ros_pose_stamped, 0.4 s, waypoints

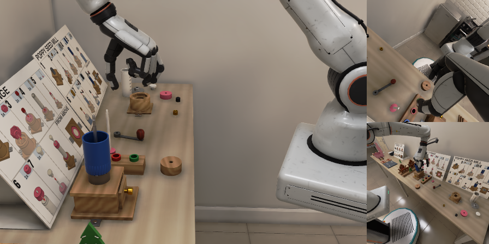R 609 92 233, 11 3 -99, -84 -53 -10, 40, tips 22 21 175, 23 102 160, 9 62 105, -14 57 94, -31 55 85. Base. Camera 105 914 606, 35 -82 -45, -91 -40 2
pose: {position: {x: 0.6093, y: 0.0925, z: 0.2333}, orientation: {x: -0.872, y: 0.486, z: -0.040, w: 0.038}}
gripper: {position: 0.0399}
thumb: {thumb_x: 0.0217, thumb_y: 0.0209, thumb_z: 0.1748}
index: {index_x: 0.0226, index_y: 0.1021, index_z: 0.1599}
middle: {middle_x: 0.0085, middle_y: 0.0621, middle_z: 0.1054}
ring: {ring_x: -0.0142, ring_y: 0.0570, ring_z: 0.0936}
little: {little_x: -0.0305, little_y: 0.0554, little_z: 0.0848}
base: {forward: 0.0000, left: 0.0000, turn_left: 0.000}

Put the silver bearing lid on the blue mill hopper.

pose: {position: {x: 0.6472, y: -0.0178, z: 0.2036}, orientation: {x: -0.952, y: 0.303, z: -0.048, w: 0.018}}
gripper: {position: 0.0292}
thumb: {thumb_x: 0.0233, thumb_y: 0.0319, thumb_z: 0.1546}
index: {index_x: 0.0236, index_y: 0.1011, index_z: 0.1559}
middle: {middle_x: 0.0085, middle_y: 0.0620, middle_z: 0.1060}
ring: {ring_x: -0.0143, ring_y: 0.0570, ring_z: 0.0938}
little: {little_x: -0.0303, little_y: 0.0557, little_z: 0.0850}
